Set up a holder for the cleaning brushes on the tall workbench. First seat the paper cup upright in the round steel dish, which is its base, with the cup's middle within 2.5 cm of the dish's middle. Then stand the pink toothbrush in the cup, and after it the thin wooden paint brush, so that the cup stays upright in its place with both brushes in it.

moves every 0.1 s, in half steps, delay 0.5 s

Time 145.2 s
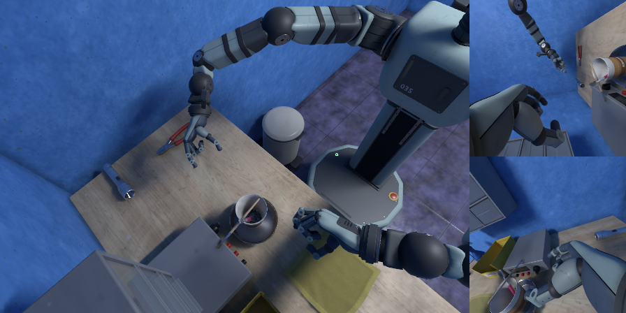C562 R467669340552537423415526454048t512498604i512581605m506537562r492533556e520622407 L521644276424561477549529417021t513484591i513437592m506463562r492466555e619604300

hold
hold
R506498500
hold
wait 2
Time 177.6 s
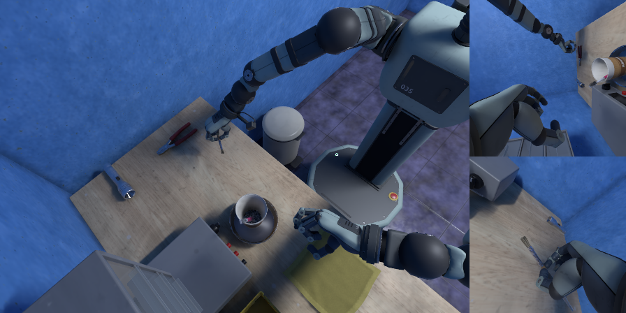C562 R471695368500599489404497474000t515530590i516545592m506537556r492535550e548602377 L521643276424561477548529417021t513484591i513437592m506463562r492466555e619604300

R537456441472480488500
R539460437472480486500
R539466433472482486500
R543472429472482486500
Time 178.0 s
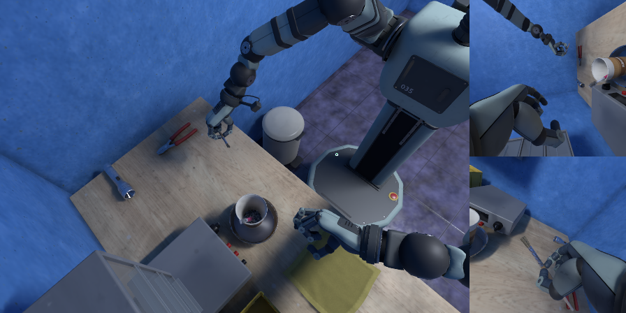C562 R477679359508594468408495462000t515530590i516545592m506537556r492535550e549592387 L521644276424561477548529417021t513484591i513437592m506463562r492466555e619604300

R547478423474480486500e478522494
R549482419474480484500e476530488
R551488415474480484500e474536484
R549492415476480484500
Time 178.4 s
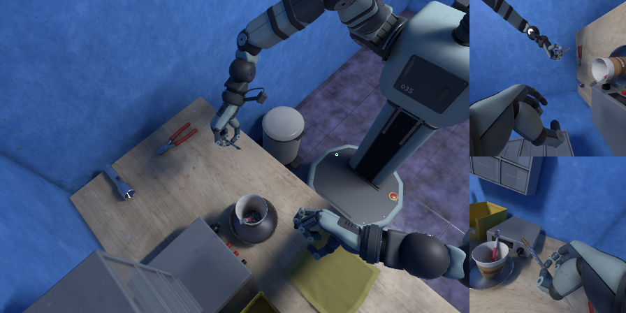C562 R483670347519586452413493451000t515530590i516545592m506537556r492535550e547590394 L521644276424561477549529418021t513484591i513437592m506463562r492466555e619604300

R545494425480482484500
R539496437482486488500
R529498455488492492500
R520500474492494494500
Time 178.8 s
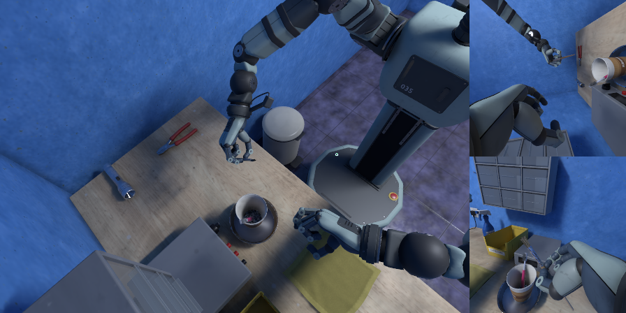C562 R493663331535572440420490441000t515530590i516545592m506537556r492535550e543593394 L521644276424561477549529418021t513484591i513437592m506463562r492466555e619604300

R512498488
hold
hold
hold
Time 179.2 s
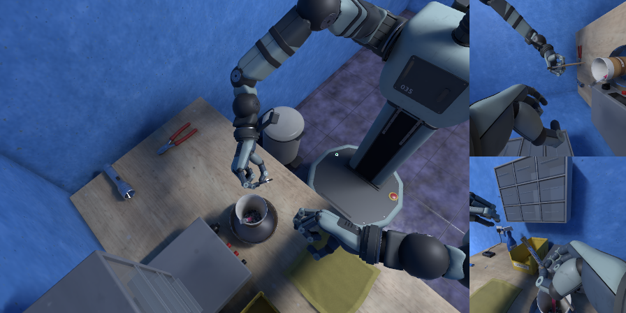C562 R503661311553555435428488431000t515530590i516545592m506537556r492535550e539600391 L521644276424561477549529418021t513484591i513437592m506463562r492466555e619604300

hold
hold
hold
R502506500
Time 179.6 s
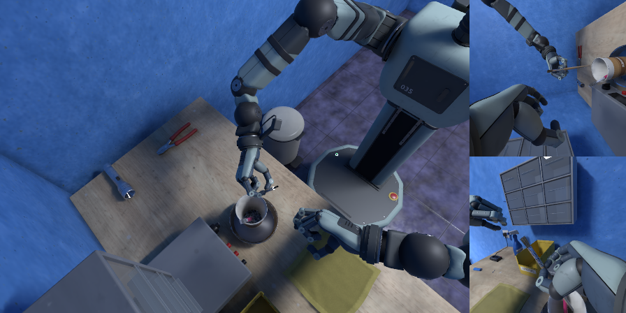C562 R506661308556551435430487430000t515530590i516545592m506537556r492535550e538603389 L521644276424561477549529418021t513484591i513437592m506463562r492466555e619604300

R502514498
R500528496
R500540496
R500552496
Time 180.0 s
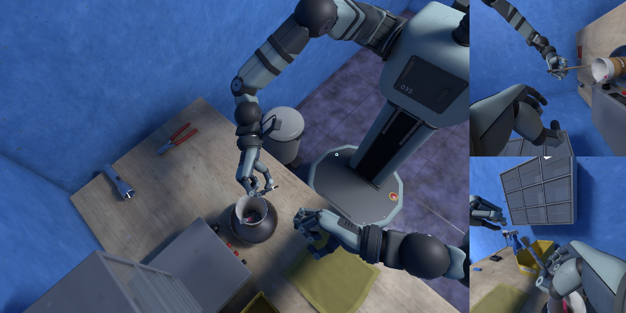C562 R506661308556551434430487430000t515530590i516545592m506537556r492535550e538603389 L521644276424561477549529418021t513484591i513437592m506463562r492466555e619604300

R500560496500502500500
R502560498
R502552500i501497498m500500501r500500501
R502544502
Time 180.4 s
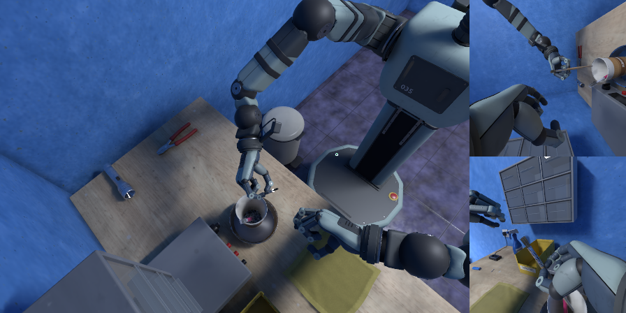C562 R505663307556551434430487430000t515530590i516545592m506537556r492535550e536605388 L521644276424561477549529418021t513484591i513437592m506463562r492466555e619604300

R502536504
R502526502
R504518502
R504510502
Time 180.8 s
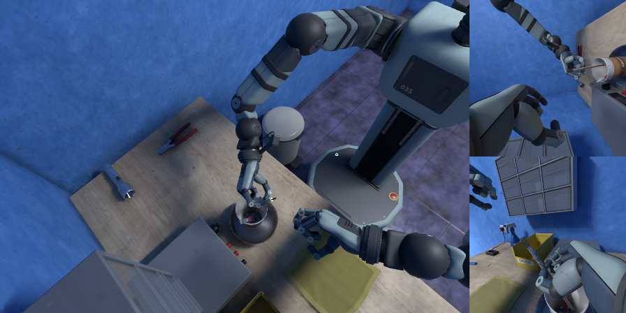C562 R505677306555551434429488431000t515530590i516545592m506537556r492535550e533613386 L521644276424561477549529418021t513484591i513437592m506463562r492466555e619604300

R504506502
hold
hold
R502498500
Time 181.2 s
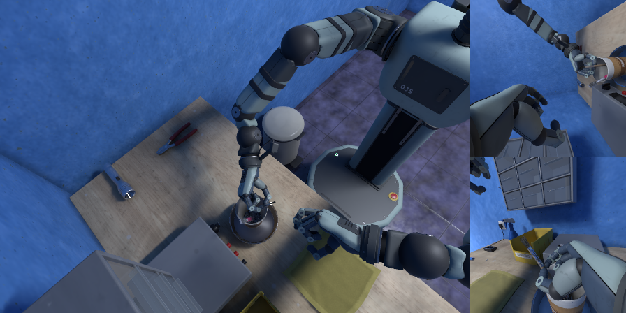C562 R505685306555551434429487431000t515530590i516545592m506537557r492535551e531620385 L521644276424561477549529418021t513484591i513437592m506463562r492466555e619604300

hold
hold
hold
hold
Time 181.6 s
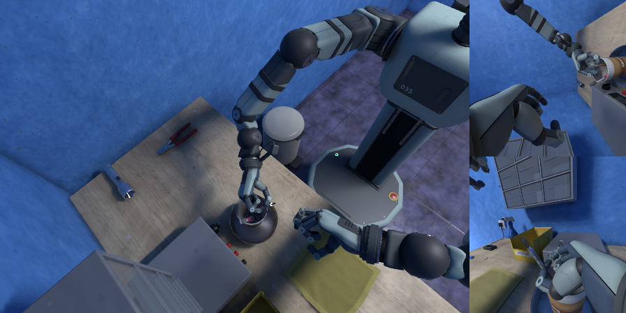C562 R505687306555551434429487431000t515530590i516545592m506537557r492535551e530621385 L521644276424561477549529418021t513484591i513437592m506463562r492466555e619604300

hold
Rt500501500i500498499
Ri500499500
Rt500499500i500501500
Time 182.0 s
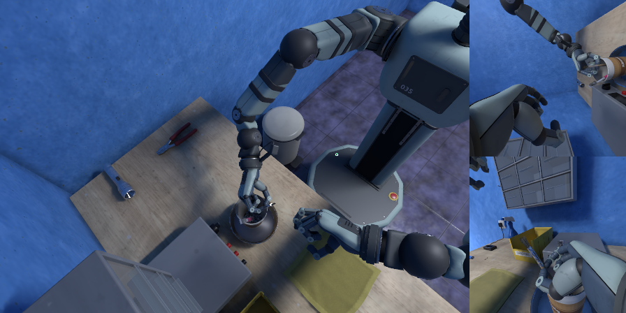C562 R505687306555551434429487431000t515530590i516545592m506537557r492535551e530621385 L521644276424561477549529418021t513484591i513437592m506463562r492466555e619604300

hold
Rt500499500i500501500
Rt500499500i500501500
Rt500497500i500503500
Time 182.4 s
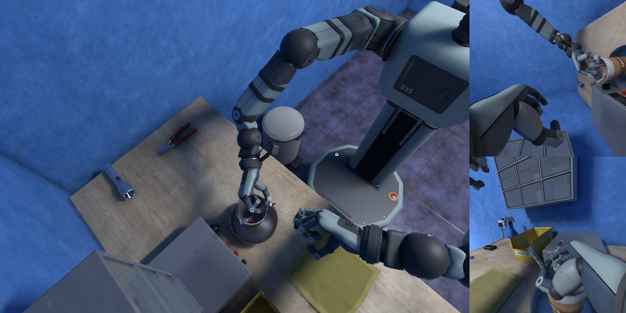C562 R505687306555551434429487431000t515530590i516545592m506537557r492535551e530621385 L521644276424561477549529418021t513484591i513437592m506463562r492466555e619604300

Rt500493500i499509500m500500502r500499502
Rt500493501i499509500m500499504r500499503
Rt500496500r500499503
Rt500499500i499503500m500500503r500500503
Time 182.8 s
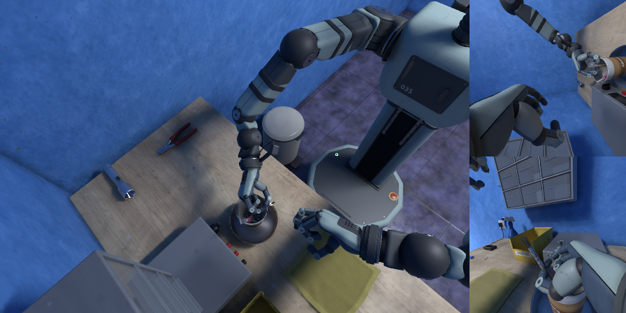C562 R505687306555551434429487431001t515528591i516546592m506537557r492535551e530621385 L521644276424561477549529418021t513484591i513437592m506463562r492466555e619604300

hold
Rr500500501
Rm500500501
hold
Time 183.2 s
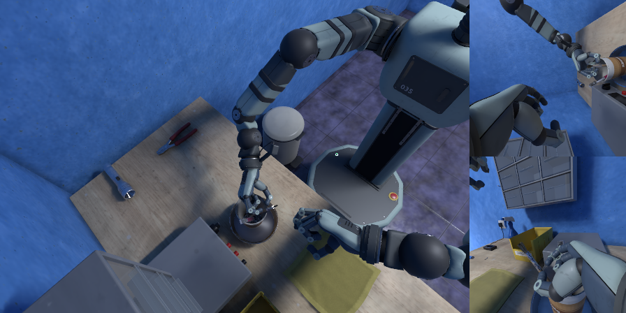C562 R505687306555551434429487431009t515523591i515553592m506537559r492534553e530621385 L521644276424561477549529418021t513484591i513437592m506463562r492466555e619604300

hold
hold
hold
hold
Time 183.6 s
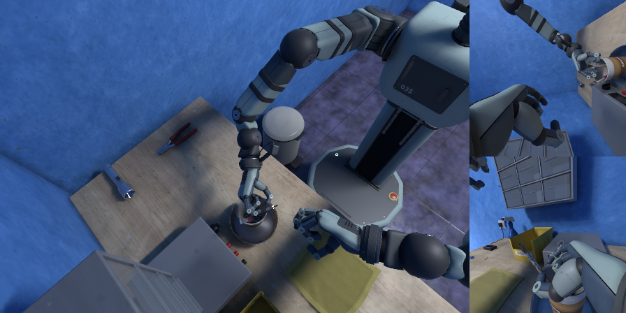C562 R505687306555551434429487431012t514522591i515556592m506537561r492534555e530621385 L521644276424561477549529418021t513484591i513437592m506463562r492466555e619604300

hold
hold
hold
hold
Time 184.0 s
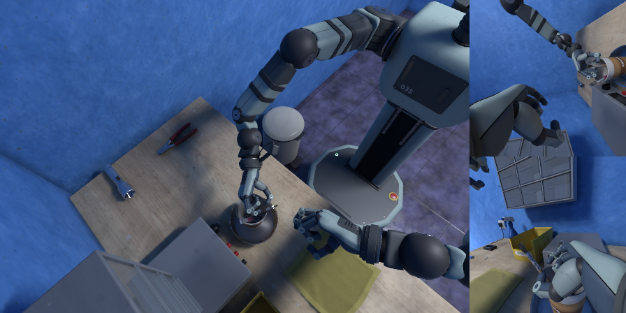C562 R505687306555551434429487431011t514522591i514556592m506537562r492534555e530621385 L521644276424561477549529418021t513484591i513437592m506463562r492466555e619604300

hold
hold
hold
hold
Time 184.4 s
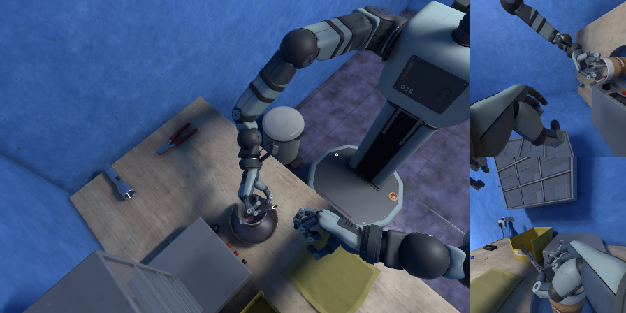C562 R505687306555551434429487431011t514522591i514556592m506537562r492534555e530621385 L521644276424561477549529418021t513484591i513437592m506463562r492466555e619604300

hold
R500494504
R498488508
R494480516
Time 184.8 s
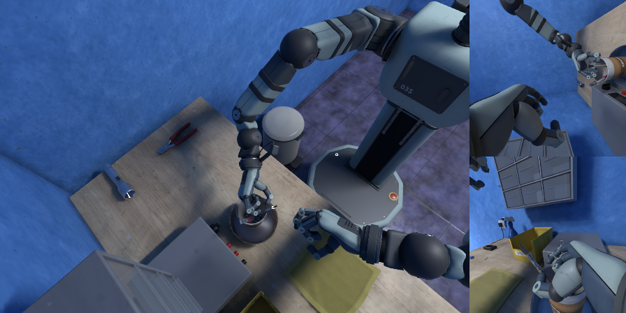C562 R505687306555551434429487431011t514522591i514556592m506537562r492534555e530621385 L521644276424561477549529418021t513484591i513437592m506463562r492466555e619604300

R490474522
R484466526
R479458530500502500500t500499500i500502500
R475450532500506500500t499495500i499505500
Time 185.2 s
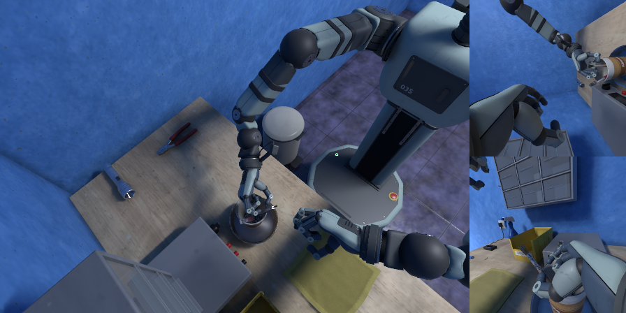C562 R505687306555551434429487431011t514522591i514556592m506537562r492534555e530621385 L521644276424561477549529418021t513484591i513437592m506463562r492466555e619604300

R471440533502512500500t499492500i499508500e508460518
R465430531504518500500t498489500i498510499e518450516
R460422529504522498500t499489502i499511502
R454418529504526498500t499488506i499511506
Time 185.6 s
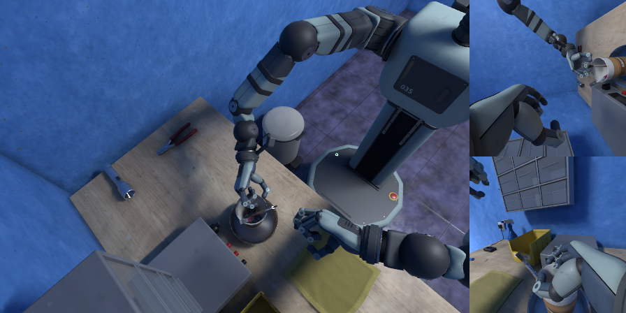C562 R502682310555551434429487431011t514522591i514556592m506537562r492534555e530617388 L521644276424561477549529418021t513484591i513437592m506463562r492466555e619604300

R450418529504530498500t500488510i500511510
R449424531504530498500t500490511i500510511
R449430531504530498500i500506507
R454440527504528498500
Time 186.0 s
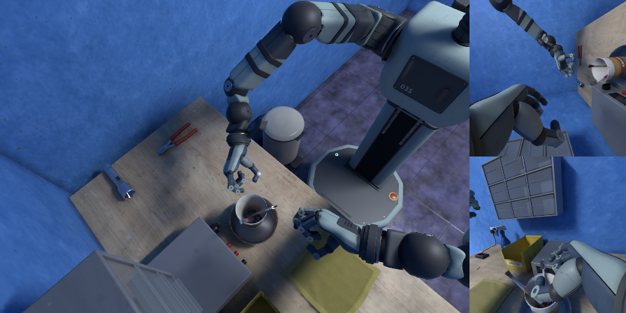C562 R495669317550552430423488437022t513515591i513564592m506537562r492534555e532607393 L521644276424561477549529417021t513484591i513437592m506463562r492466555e619604300

R462454523504524498500t500499501
R472470516502518498500
R484484510502512500500
R494492506
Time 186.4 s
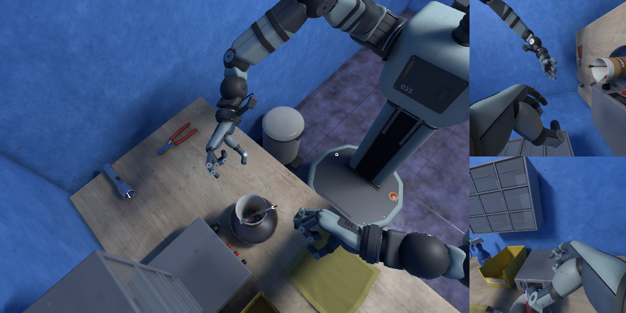C562 R483653323535553423412492454044t513501601i512579602m506537562r492534555e539595398 L521644276424561477548529417021t513484591i513437592m506463562r492466555e619604300

hold
hold
hold
hold
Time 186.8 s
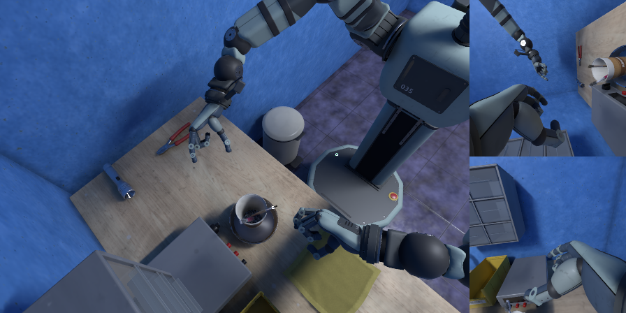C562 R474643327523555419405495470048t513498604i512581605m506537562r492534555e543590401 L521644276424561477549529418021t513484591i513437592m506463562r492466555e619604300

hold
R506500498
hold
hold
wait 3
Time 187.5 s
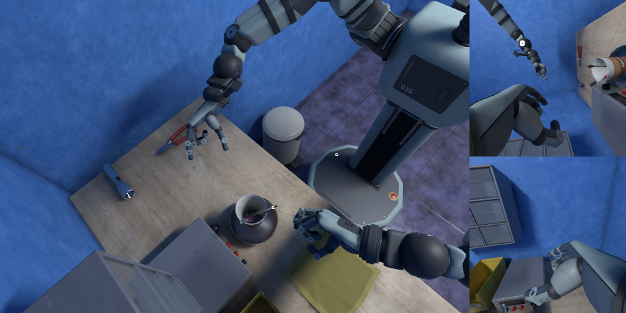C562 R473642328520555419404495472048t513498604i512581605m506537562r492534555e544589401 L521644276424561477549529418021t513484591i513437592m506463562r492466555e619604300

hold
hold
hold
hold
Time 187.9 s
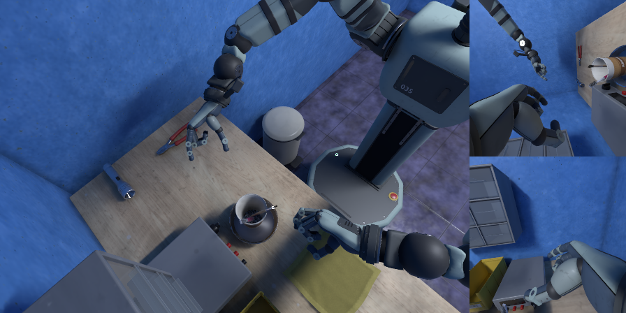C562 R473642328521555419404495472048t513498604i512581605m506537562r492534555e544589400 L521644276424561477549529418021t513484591i513437592m506463562r492466555e619604300

hold
hold
hold
hold
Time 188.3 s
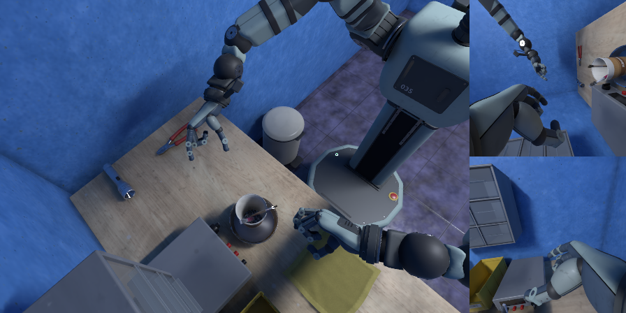C562 R473642328521555419404495472048t513498604i512581605m506537562r492534555e544589400 L521644276424561477549529418021t513484591i513437592m506463562r492466555e619604300

hold
hold
hold
hold
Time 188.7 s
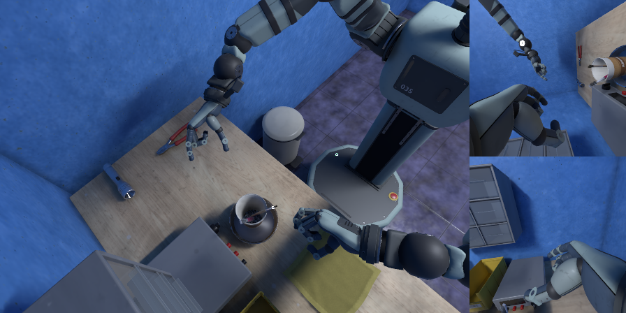C562 R473642328521555419404495472048t513498604i512581605m506537562r492534555e544589400 L521644276424561477549529418021t513484591i513437592m506463562r492466555e619604300

done
